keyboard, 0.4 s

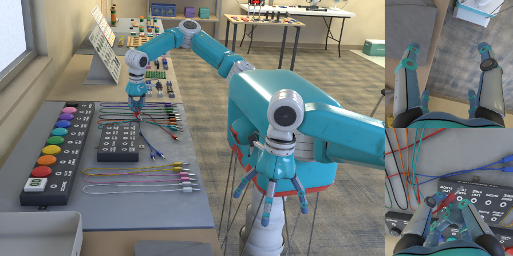R -190 596 1473, -1 100 9, -54 7 -84, 8, tips 0 -15 127, -12 0 96, 0 6 120, 17 0 76. L 199 481 705, 0 100 0, 31 0 95, 126, tips 0 73 123, 73 0 123, 0 -73 123, -73 0 123. Base. Camera 1506, 3 41 91, 100 -6 0

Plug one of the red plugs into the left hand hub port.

R> a36 r18 i9 q8 j12 x8
